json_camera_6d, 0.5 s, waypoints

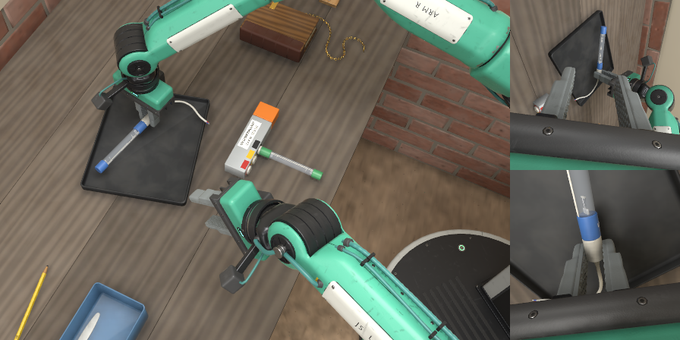R -215 -109 1218, -4 48 88, -82 -52 24, 17. L -73 60 903, -65 -10 75, -42 -78 -46, 42. Camera 1072, 5 -47 -88
{"right": {"position": [-0.215, -0.109, 1.218], "rotation": [-0.570, 0.710, -0.414, -0.820, -0.519, 0.240], "gripper": 0.017}, "left": {"position": [-0.073, 0.060, 0.903], "rotation": [-0.632, 0.619, -0.466, -0.423, -0.779, -0.463], "gripper": 0.042}}

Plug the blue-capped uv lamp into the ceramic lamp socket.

{"right": {"position": [-0.217, -0.100, 1.236], "rotation": [-0.577, 0.706, -0.410, -0.815, -0.529, 0.237], "gripper": 0.000}, "left": {"position": [-0.073, 0.060, 0.903], "rotation": [-0.632, 0.619, -0.466, -0.423, -0.779, -0.463], "gripper": 0.042}}
